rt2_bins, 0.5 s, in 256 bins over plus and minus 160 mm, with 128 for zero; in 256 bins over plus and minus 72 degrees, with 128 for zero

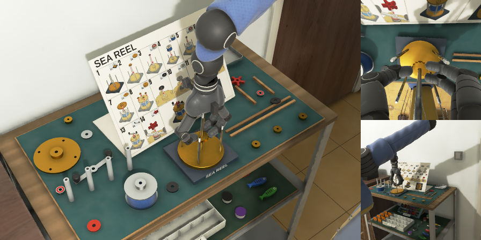R 620 -50 94, 0 0 -100, -16 -99 0, 26, tips 0 -29 159, 15 19 161, -15 19 160. Base. Camera 54 594 1039, 49 -49 -72, -70 -72 1

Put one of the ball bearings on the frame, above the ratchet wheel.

0 128 128 176 128 128 128 174 128 121 128 128 140 128 128 139 128 128 128 128
